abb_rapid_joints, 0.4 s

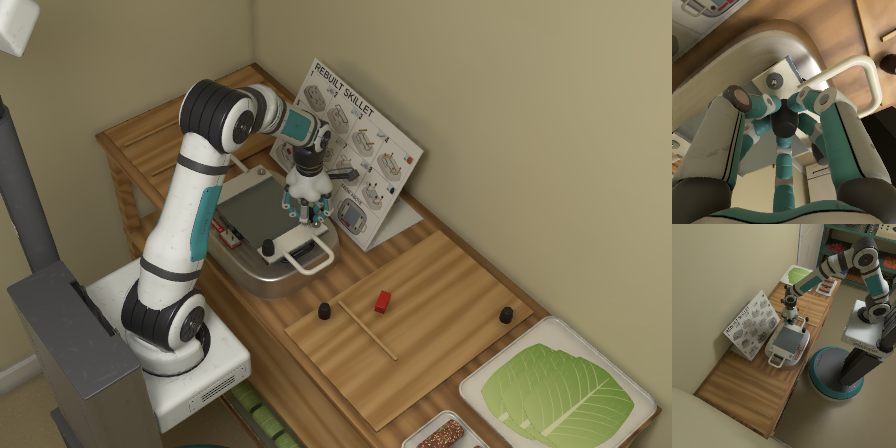R joints -21 28 109 0 42 -162, 530 182 151, 0 0 -100, -100 -6 0, 24, tips 0 -19 146, 18 -6 146, 12 16 146, -12 17 146, -19 -6 146. Torso joints 774. Base. Camera -269 -794 1556, 44 49 -75, 77 -64 4
MoveAbsJ [-21.1,27.9,109.5,-0.1,42.4,-162.0], vmax, fine, tool0;
g_MoveTo 23.9;
Set_thumb [0.0,-19.0,145.5];
Set_index [18.5,-6.0,146.0];
Set_middle [12.2,16.3,146.2];
Set_ring [-12.0,16.7,145.9];
Set_little [-18.7,-6.0,145.9];
Set_torso [774.0];
Set_base [0.0,0.0,0.0];

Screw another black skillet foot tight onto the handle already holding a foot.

MoveAbsJ [-20.1,31.9,105.7,-0.1,42.2,-162.9], vmax, fine, tool0;
g_MoveTo 9.2;
Set_thumb [0.0,-5.3,138.0];
Set_index [-1.6,1.7,133.1];
Set_middle [-1.5,-1.9,133.0];
Set_ring [1.7,-0.5,132.9];
Set_little [1.4,1.6,133.0];
Set_base [0.0,-0.1,0.0];
